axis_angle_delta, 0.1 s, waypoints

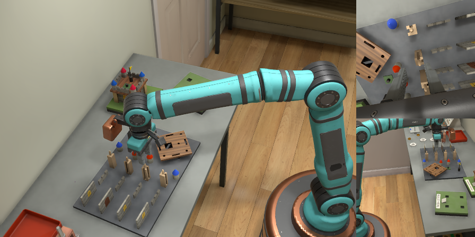R 757 121 126, 0 -1 -100, 32 95 0, 35. Camera 491 995 1214, 11 -69 -71, -99 -12 -4

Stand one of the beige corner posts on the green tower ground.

position: 0.3 0.9 -0.8; rotation: 0.96 -0.10 -0.27 0.3
